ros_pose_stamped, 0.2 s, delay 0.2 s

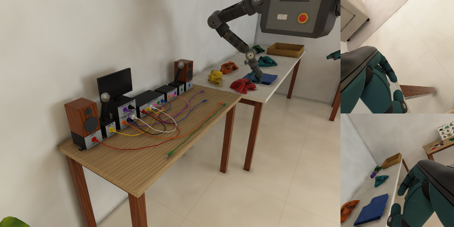R 345 -98 369, 8 89 -44, 99 -2 15, 9, tips 18 30 106, 18 64 108, 7 43 75, -10 40 66. L 177 292 126, 4 31 -95, -32 90 28, 8, tips 18 -30 106, 18 -64 108, 6 -43 74, -10 -40 66. Base. Camera -1373 -566 726, 57 68 -46, 76 -65 -1
right_pose: {position: {x: 0.3447, y: -0.0984, z: 0.3688}, orientation: {x: -0.576, y: -0.623, z: -0.420, w: 0.321}}
right_gripper: {position: 0.0086}
right_thumb: {thumb_x: 0.0178, thumb_y: 0.0298, thumb_z: 0.1061}
right_index: {index_x: 0.0176, index_y: 0.0638, index_z: 0.1077}
right_middle: {middle_x: 0.0066, middle_y: 0.0430, middle_z: 0.0745}
right_ring: {ring_x: -0.0100, ring_y: 0.0402, ring_z: 0.0661}
left_pose: {position: {x: 0.1768, y: 0.2921, z: 0.1257}, orientation: {x: -0.157, y: 0.975, z: 0.152, w: 0.047}}
left_gripper: {position: 0.0083}
left_thumb: {thumb_x: 0.0175, thumb_y: -0.0300, thumb_z: 0.1060}
left_index: {index_x: 0.0177, index_y: -0.0636, index_z: 0.1076}
left_middle: {middle_x: 0.0065, middle_y: -0.0432, middle_z: 0.0745}
left_ring: {ring_x: -0.0102, ring_y: -0.0402, ring_z: 0.0660}
base: {forward: 0.0000, left: 0.0000, turn_left: 0.000}

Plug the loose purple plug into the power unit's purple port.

right_gripper: {position: 0.0090}
right_thumb: {thumb_x: 0.0179, thumb_y: 0.0299, thumb_z: 0.1061}
right_index: {index_x: 0.0170, index_y: 0.0640, index_z: 0.1077}
right_middle: {middle_x: 0.0066, middle_y: 0.0431, middle_z: 0.0747}
right_ring: {ring_x: -0.0101, ring_y: 0.0402, ring_z: 0.0662}
left_pose: {position: {x: 0.1271, y: 0.3609, z: 0.0964}, orientation: {x: 0.051, y: 0.957, z: 0.272, w: 0.087}}
left_gripper: {position: 0.0089}
left_thumb: {thumb_x: 0.0176, thumb_y: -0.0300, thumb_z: 0.1059}
left_index: {index_x: 0.0175, index_y: -0.0637, index_z: 0.1076}
left_middle: {middle_x: 0.0064, middle_y: -0.0433, middle_z: 0.0747}
left_ring: {ring_x: -0.0102, ring_y: -0.0402, ring_z: 0.0661}
base: {forward: -0.0001, left: 0.0000, turn_left: 0.000}
